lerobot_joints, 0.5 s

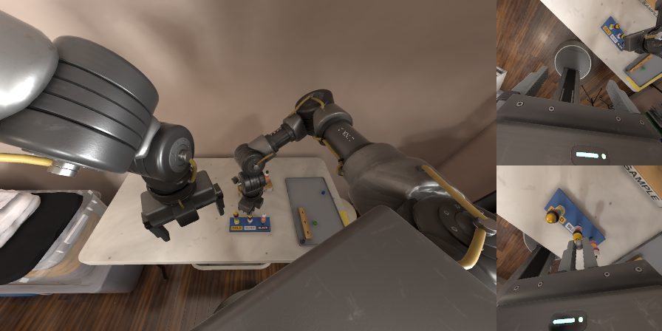R joints 86 28 -118 116 -64 -16 -36, 414 -207 139, 0 0 -100, 51 -86 0, 14. L joints 144 -6 -114 126 -35 27 -136, 317 -9 430, 0 0 -100, 0 -100 0, 110. Torso joints 824. Base. Camera 121 -36 780, 60 -32 -73, -47 -88 0
{"right_j1.pos": 85.8, "right_j2.pos": 28.5, "right_j3.pos": -118.3, "right_j4.pos": 115.7, "right_j5.pos": -63.7, "right_j6.pos": -15.9, "right_j7.pos": -36.1, "right_grip.pos": 13, "left_j1.pos": 143.7, "left_j2.pos": -6.4, "left_j3.pos": -114.1, "left_j4.pos": 125.9, "left_j5.pos": -34.6, "left_j6.pos": 27.4, "left_j7.pos": -135.5, "left_grip.pos": 100, "t1.pos": 824.2, "forward.pos": 0.0, "left.pos": 0.0, "turn_left.pos": 0.0}

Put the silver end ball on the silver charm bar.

{"right_j1.pos": 85.7, "right_j2.pos": 28.2, "right_j3.pos": -118.1, "right_j4.pos": 115.7, "right_j5.pos": -63.5, "right_j6.pos": -16.1, "right_j7.pos": -36.4, "right_grip.pos": 0, "left_j1.pos": 143.7, "left_j2.pos": -6.4, "left_j3.pos": -114.1, "left_j4.pos": 125.9, "left_j5.pos": -34.6, "left_j6.pos": 27.3, "left_j7.pos": -135.5, "left_grip.pos": 100, "t1.pos": 824.2, "forward.pos": 0.0, "left.pos": 0.0, "turn_left.pos": 0.0}
